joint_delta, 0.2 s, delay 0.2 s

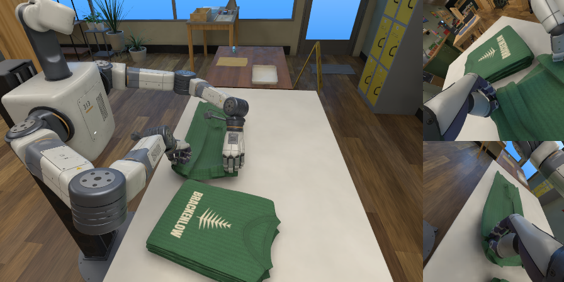R joints 96 40 -109 128 -110 40 -158, 386 -17 73, 0 0 -100, 28 96 0, 0, tips 15 45 121, 20 59 125, 4 59 124, -12 56 122, -28 58 109. L joints 77 16 -79 68 -75 66 129, 587 -38 71, 0 -2 -100, 10 99 -2, 1, tips 16 -41 123, 20 -58 126, 5 -57 125, -13 -52 122, -28 -53 109. Torso joints 649. Base. Camera 577 -725 711, -6 80 -60, 100 5 -3

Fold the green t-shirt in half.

R548527522519577522474500t502515493i500488496m500497499r500501500l500500500 L530492512505512517525499t502479491i500515494m500506497r500501499l500500500 B500500500
